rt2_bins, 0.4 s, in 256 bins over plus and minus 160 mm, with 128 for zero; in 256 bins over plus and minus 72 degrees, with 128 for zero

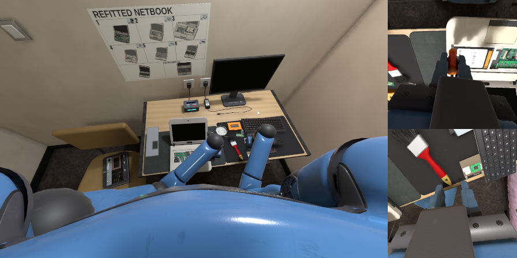R 357 -363 856, 0 1 -100, -18 -98 -1, 32. L 326 -117 859, 1 0 -100, 16 99 0, 20. Base. Head -5 60. Camera 95 -5 1614, 50 -4 -87, -8 -100 0

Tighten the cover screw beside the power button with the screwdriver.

0 128 128 128 128 128 128 167 128 128 137 128 128 128 255 128 128 128 128 128
